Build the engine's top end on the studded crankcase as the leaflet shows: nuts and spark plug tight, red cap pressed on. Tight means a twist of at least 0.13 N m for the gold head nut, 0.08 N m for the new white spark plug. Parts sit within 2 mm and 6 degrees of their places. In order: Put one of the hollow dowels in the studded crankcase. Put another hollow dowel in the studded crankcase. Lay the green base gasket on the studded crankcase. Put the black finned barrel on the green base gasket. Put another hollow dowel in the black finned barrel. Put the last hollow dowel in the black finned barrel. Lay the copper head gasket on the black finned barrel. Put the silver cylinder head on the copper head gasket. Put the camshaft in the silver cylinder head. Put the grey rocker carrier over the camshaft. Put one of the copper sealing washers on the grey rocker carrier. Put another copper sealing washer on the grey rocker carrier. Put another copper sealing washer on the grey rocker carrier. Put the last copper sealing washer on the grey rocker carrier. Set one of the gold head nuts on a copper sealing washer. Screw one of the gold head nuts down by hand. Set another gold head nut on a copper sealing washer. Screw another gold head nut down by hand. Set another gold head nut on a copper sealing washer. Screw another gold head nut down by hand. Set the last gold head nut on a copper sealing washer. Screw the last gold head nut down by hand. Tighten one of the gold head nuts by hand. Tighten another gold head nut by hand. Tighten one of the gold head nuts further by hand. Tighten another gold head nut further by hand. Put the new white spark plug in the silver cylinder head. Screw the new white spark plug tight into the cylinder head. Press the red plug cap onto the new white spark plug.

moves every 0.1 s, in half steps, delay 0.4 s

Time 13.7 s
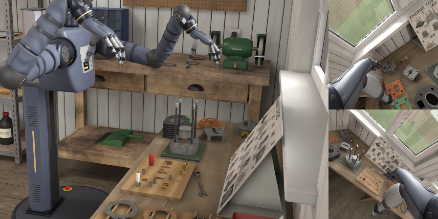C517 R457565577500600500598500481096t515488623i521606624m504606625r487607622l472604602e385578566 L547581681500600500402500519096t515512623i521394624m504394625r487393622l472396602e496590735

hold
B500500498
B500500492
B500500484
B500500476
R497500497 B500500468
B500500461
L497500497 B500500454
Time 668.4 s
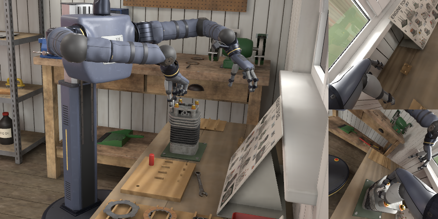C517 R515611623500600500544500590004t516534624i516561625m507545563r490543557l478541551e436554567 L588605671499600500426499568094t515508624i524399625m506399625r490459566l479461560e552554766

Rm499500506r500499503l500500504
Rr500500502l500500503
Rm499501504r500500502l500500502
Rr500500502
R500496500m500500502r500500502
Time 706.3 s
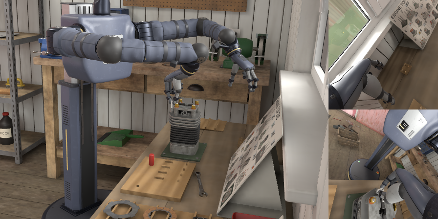C517 R515610623500600500443500582000t516536624i516556625m506544571r490540562l479539556e457557578 L589605671499600500426499568094t515508624i524399625m506399625r490459566l479461560e552553766

R500500497501598499500t502510497i502489496m500500497l500501498
R500500497501588499500t503512496i502488495m500500497e447440487
R501500499500580500500i502487495r500501499l500501499
R500500497499570499500m500501498l500501499
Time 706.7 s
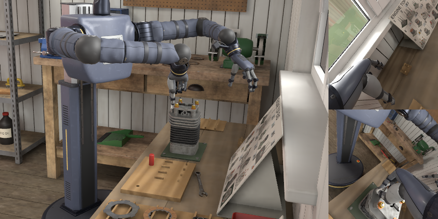C517 R515610623500600500518501598000t515536624i516557625m506544567r490540559l479540554e440554568 L588605671499600500426499568094t515508624i524399625m506399625r490459566l479461560e552554766

R500500497499560499500r500501499e493424520
R499500499500556500500i501488495r499501499l500501499e501440520
R499500499500556500500e500476508
R499502499500560500500e503518494
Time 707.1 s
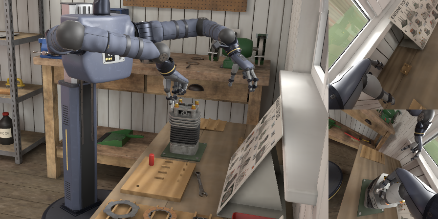C517 R515610623499600500574500567000t515537624i517556625m506544564r490541557l478541552e432539568 L588605671499600500426499568094t515508624i524399625m506399625r490459566l479461560e552553766

R497500497500564500500e510534492
R498500496500568500500
R500500497499582501500
R500500497499594501500
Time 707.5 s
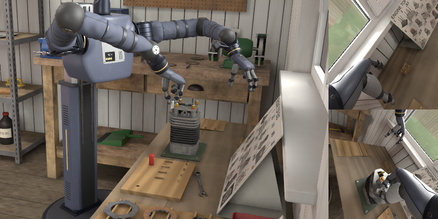C517 R515610623500600500595500530000t514537623i516556625m506545563r490542556l478542551e432534570 L589605671499600500426499568094t515508624i524399625m506399625r490459566l479461560e552554766

R499500499499600501500e580494543
R499500499499604501500e587486556
R499500499497604500500
R497498497497604500500
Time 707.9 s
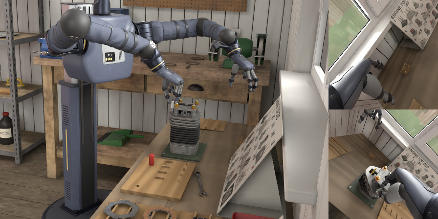C517 R515610623500600501596500473000t515537623i516557625m506545563r490542556l478542551e441537573 L588605671499600500426499568094t515508624i524399625m506399625r490459566l479461560e552554766

R497500497500604500500e565514553
R497500497500602500500
R496500499499602501500e547492556
R497500500499592501500e536472556
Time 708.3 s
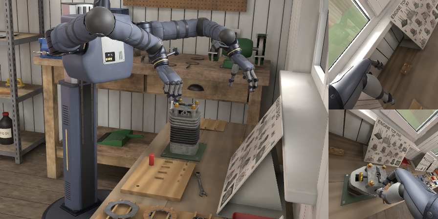C517 R515610623500600500549500413000t516537624i516557625m506545563r490542556l478542551e459536585 L589605671499600500426499568094t515508624i524399625m506399625r490459566l479461560e552554766

R497498500500554500500
R497498500500518500500
Re502492507
hold
